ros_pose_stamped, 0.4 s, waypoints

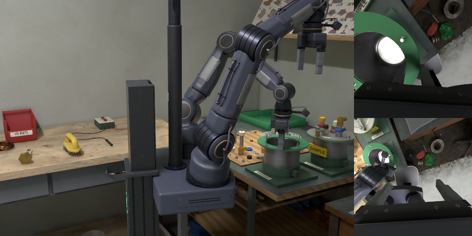R 413 -162 495, 0 0 -100, 0 -100 0, 110. L 409 -1 162, 0 0 -100, -51 -86 0, 32. Base. Camera -293 -1360 655, 19 95 -25, 98 -20 -1
right_pose: {position: {x: 0.4126, y: -0.1623, z: 0.4954}, orientation: {x: 1.000, y: 0.000, z: -0.001, w: 0.000}}
right_gripper: {position: 0.1100}
left_pose: {position: {x: 0.4095, y: -0.0009, z: 0.1620}, orientation: {x: -0.964, y: 0.264, z: -0.002, w: 0.001}}
left_gripper: {position: 0.0321}
base: {forward: 0.0000, left: 0.0000, turn_left: 0.000}

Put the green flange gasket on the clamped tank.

right_pose: {position: {x: 0.4129, y: -0.1624, z: 0.4952}, orientation: {x: 1.000, y: 0.000, z: 0.000, w: 0.000}}
left_pose: {position: {x: 0.4096, y: -0.0005, z: 0.1624}, orientation: {x: -0.964, y: 0.265, z: -0.001, w: 0.001}}
left_gripper: {position: 0.0681}
base: {forward: 0.0001, left: 0.0000, turn_left: 0.000}
